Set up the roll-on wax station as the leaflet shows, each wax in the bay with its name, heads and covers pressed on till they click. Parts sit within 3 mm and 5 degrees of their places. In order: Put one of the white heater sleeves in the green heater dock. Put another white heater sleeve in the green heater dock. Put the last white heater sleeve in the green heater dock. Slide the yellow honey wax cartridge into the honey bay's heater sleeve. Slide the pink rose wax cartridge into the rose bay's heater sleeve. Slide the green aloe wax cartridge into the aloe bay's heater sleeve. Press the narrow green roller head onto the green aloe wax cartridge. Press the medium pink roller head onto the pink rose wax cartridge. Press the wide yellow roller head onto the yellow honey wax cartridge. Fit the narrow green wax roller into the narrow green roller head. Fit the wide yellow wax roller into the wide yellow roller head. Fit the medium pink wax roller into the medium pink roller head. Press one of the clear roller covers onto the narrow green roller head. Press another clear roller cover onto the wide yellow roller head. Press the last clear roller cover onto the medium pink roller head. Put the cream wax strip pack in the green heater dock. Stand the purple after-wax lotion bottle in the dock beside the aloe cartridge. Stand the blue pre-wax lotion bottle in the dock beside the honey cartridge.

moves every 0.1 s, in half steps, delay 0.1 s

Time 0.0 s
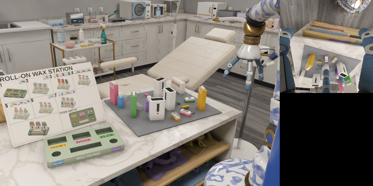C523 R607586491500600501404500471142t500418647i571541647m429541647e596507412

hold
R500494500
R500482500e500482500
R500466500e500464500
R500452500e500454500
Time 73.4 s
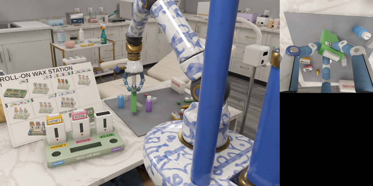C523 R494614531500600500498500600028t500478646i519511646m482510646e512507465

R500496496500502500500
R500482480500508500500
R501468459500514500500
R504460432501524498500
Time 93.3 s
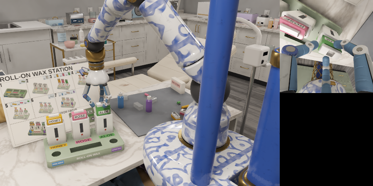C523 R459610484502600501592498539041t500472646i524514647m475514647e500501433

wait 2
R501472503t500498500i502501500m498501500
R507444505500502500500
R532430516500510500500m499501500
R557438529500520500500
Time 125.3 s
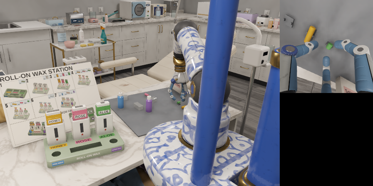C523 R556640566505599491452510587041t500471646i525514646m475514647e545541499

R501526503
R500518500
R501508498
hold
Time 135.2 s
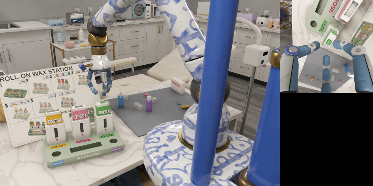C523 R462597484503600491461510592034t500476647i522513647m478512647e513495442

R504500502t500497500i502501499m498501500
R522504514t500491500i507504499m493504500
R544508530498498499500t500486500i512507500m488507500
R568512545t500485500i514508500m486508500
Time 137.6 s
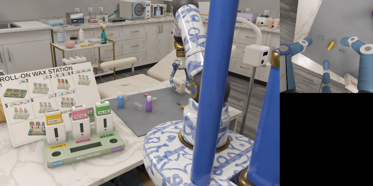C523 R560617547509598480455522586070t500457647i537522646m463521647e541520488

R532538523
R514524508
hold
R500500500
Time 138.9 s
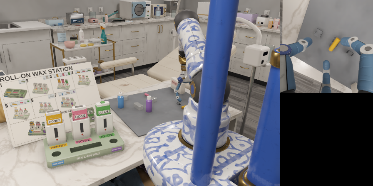C523 R565637551510598480455522586070t500457647i537522646m463521647e544533496

R499506502
R500500500
hold
R500500500
R498508499e492508503
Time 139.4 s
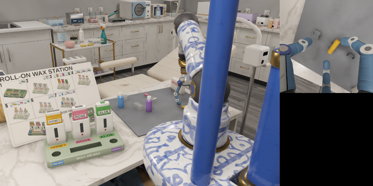C523 R565638551510598481455522586070t500457647i537522646m463521647e544533496

R498518499
R498524499
R500526500
R500522500
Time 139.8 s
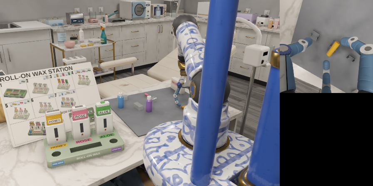C523 R564642551510598481455522586070t500457647i537522646m463521647e543536497

R500514500
R501506498
hold
R500500500
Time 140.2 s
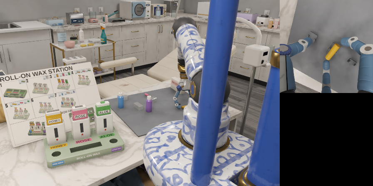C523 R564645551510598481455522586070t500457647i537522646m463521647e543538498

hold
Rt500503500i498499500m502499500
Rt500508500i493496500m507496500
R502500501t500512500i490494500m510494500
Rt500502500i498499500m503499500
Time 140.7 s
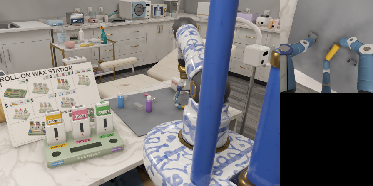C523 R564645551510598481455522586062t500462647i534520647m466519647e543538498

Rt500505498i493496498m507496498
Rt500503500i497498500m503498500
Rt500504499i496498499m503498499
R500498500t500505499i493497498m507497498
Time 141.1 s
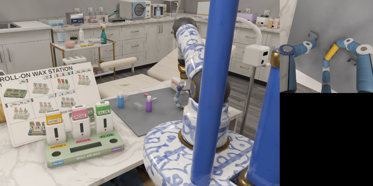C523 R564645551510598481455522586050t500469646i530516646m470516646e543538498

Ri493497498m507497498
Rt500504499i493497498m508497498
R500500500t500502500
hold
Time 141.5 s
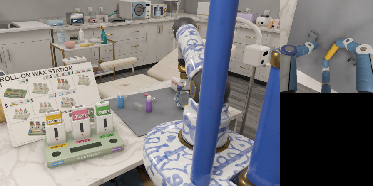C523 R564645551510598481455522586045t500473645i529515646m471515646e543538498

Ri493498499
hold
R500498500
R500488500
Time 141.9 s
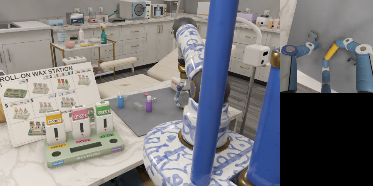C523 R564645551510598481455522586045t500473645i529515646m471515646e543538498

R500474500
R500462500
R500460500
R500474500
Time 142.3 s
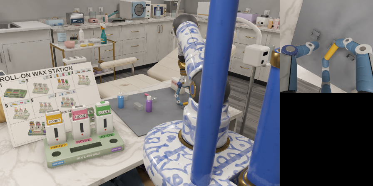C523 R564639551510598481455521587045t500473645i529514646m471514646e543535497

hold
hold
hold
R498496499
R493474495
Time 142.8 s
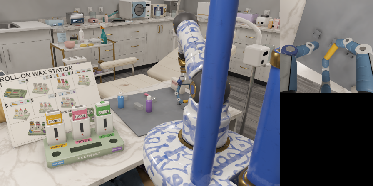C523 R564637551510598481455522586045t500473645i529514646m471514646e543533496

R483452490
R458440475
R434444460
R417452450
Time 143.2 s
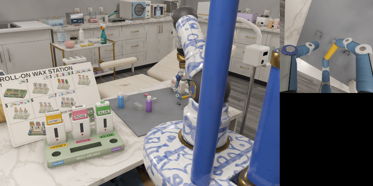C523 R558628548510598481455521587045t500473645i529514646m471514646e538522490

R412462446498502499500
R410470445
R409474444497502501500
R407476444
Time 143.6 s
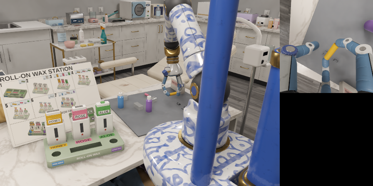C523 R542621538510598482455521587045t500473645i529514646m471514646e532514482

R409476444
R409476444498502499500
R409474444
R409474444500502500500e466478454
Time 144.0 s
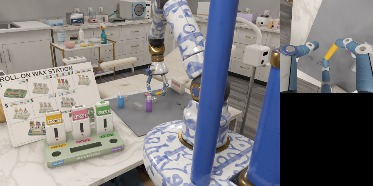C523 R520615525510598481456522587045t500473645i529514646m471514646e522506470

R410476445e467480455
R409476443499502502500
R409474444
R410476445
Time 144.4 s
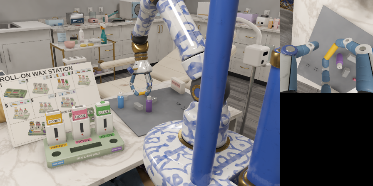C523 R501610513509598481457521588045t500473645i529514646m471514646e516502461

R409476444498502499500
R407476444
R410476447500502500500
R409476444
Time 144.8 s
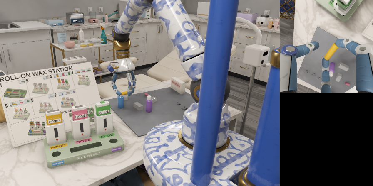C523 R484605503510598481458522588045t500473645i529514646m471514646e512501455

R409476444499502502500
R409476444
R410476445
R409476444500502500500
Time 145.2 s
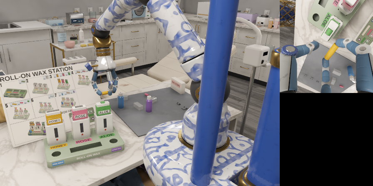C523 R462599490509598480459522589045t500473645i529514646m471514646e505502449

R409476444
R409476444499502502500
R410478445
R409480444
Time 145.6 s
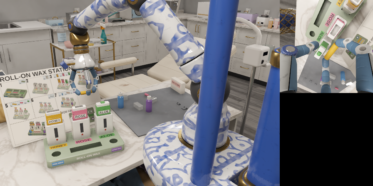C523 R445595479509598480460522589045t500473645i529514646m471514646e500505446

R408486446502502501500
R410500445
R418516448499502502500
R445534467
